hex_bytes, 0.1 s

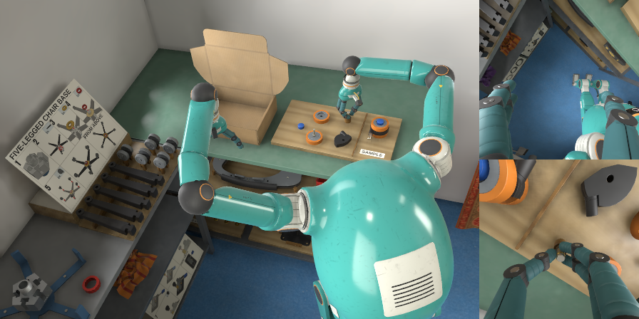R 264 1369 1435, -1 100 1, -95 0 -33, 4, tips 0 -12 146, 12 8 147, -12 10 147. L -209 1115 1048, 0 100 0, 95 0 30, 126, tips 0 75 145, 12 -74 147, -12 -74 147. Base. Camera 1431, -9 74 67, 99 12 0

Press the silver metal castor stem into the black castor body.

8008017F2800800800FFF8008137F38008008008007ED7F9800800800800800800000800800800800800800800800800800800800
